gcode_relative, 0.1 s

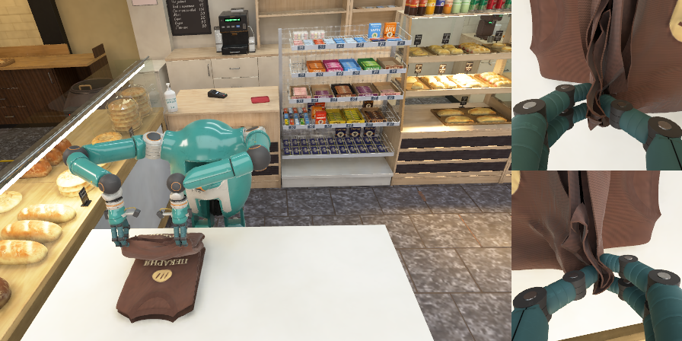R 477 -258 1034, 22 4 -97, 97 2 22, 0, tips 0 -6 142, 12 10 145, -12 10 145. L 470 -42 1022, 23 -3 -97, -97 -4 -23, 3, tips 0 9 143, 12 -10 145, -12 -12 146. Base. Camera 1392 289 1910, -84 -4 -54, -1 100 -5

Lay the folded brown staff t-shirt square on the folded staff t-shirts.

T1 G91 G1 X13.0 Y0.8 Z-4.7 A-0.3 B-0.4 C0.2 S0.0
T2 G91 G1 X12.5 Y1.5 Z-5.1 A-0.2 B-0.6 C0.7 S0.0
